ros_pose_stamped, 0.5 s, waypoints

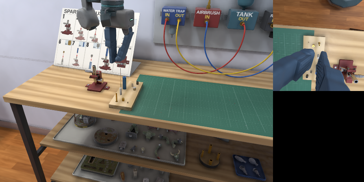R 570 -109 186, 0 0 -100, -6 100 0, 10. Camera 72 -469 417, 76 42 -50, 49 -87 1
pose: {position: {x: 0.5700, y: -0.1093, z: 0.1858}, orientation: {x: -0.029, y: 1.000, z: 0.000, w: 0.001}}
gripper: {position: 0.0096}

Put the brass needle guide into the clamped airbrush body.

pose: {position: {x: 0.5793, y: -0.1002, z: 0.0407}, orientation: {x: -0.039, y: 0.999, z: -0.007, w: -0.001}}
gripper: {position: 0.0098}
